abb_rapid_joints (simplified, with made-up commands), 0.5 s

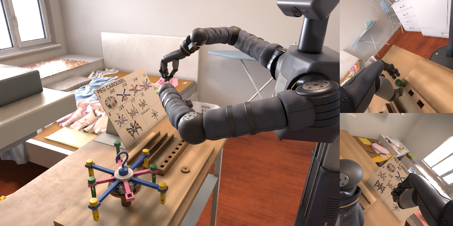R joints 109 54 -94 118 65 -73 65, 550 -184 1146, 14 1 -99, 99 8 14, 0, tips 13 43 122, 22 50 126, 4 51 126, -12 51 122, -28 53 109. L joints 73 5 -82 74 104 -72 -62, 450 -121 937, 0 0 -100, 57 82 0, 32, tips 15 -24 124, 24 -70 125, 7 -71 125, -10 -41 66, -22 -39 60. Torso joints 726. Base. Camera 328 914 1486, 17 -89 -41, -98 -19 0
T_ROB_R: MoveAbsJ [109.0,53.7,-94.2,118.2,64.9,-72.9,64.9], v10, fine, tool0;
T_ROB_R: g_MoveTo 0.0;
T_ROB_R: Set_thumb [12.9,43.0,122.0];
T_ROB_R: Set_index [21.8,50.3,125.7];
T_ROB_R: Set_middle [3.8,50.7,125.8];
T_ROB_R: Set_ring [-12.4,51.0,121.8];
T_ROB_R: Set_little [-27.5,52.9,108.8];
T_ROB_L: MoveAbsJ [72.5,5.3,-81.6,74.4,103.7,-72.3,-62.1], v10, fine, tool0;
T_ROB_L: g_MoveTo 31.9;
T_ROB_L: Set_thumb [14.8,-23.6,124.3];
T_ROB_L: Set_index [24.1,-70.4,125.4];
T_ROB_L: Set_middle [6.6,-70.5,124.9];
T_ROB_L: Set_ring [-9.9,-40.6,66.4];
T_ROB_L: Set_little [-21.5,-38.9,60.0];
Set_torso [726.3];
Set_base [0.0,0.0,0.0];

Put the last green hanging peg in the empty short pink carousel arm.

T_ROB_R: Set_thumb [14.5,43.2,123.0];
T_ROB_R: Set_index [21.2,48.6,124.7];
T_ROB_R: Set_middle [4.2,49.6,125.2];
T_ROB_R: Set_ring [-12.4,51.1,121.7];
T_ROB_R: Set_little [-27.5,53.0,108.8];
T_ROB_L: g_MoveTo 16.6;
T_ROB_L: Set_thumb [15.0,-31.5,124.3];
T_ROB_L: Set_index [24.1,-61.1,125.5];
T_ROB_L: Set_middle [6.6,-63.1,124.9];
T_ROB_L: Set_ring [-9.9,-40.6,65.8];
T_ROB_L: Set_little [-21.3,-38.9,60.0];
Set_base [-0.1,0.0,0.0];
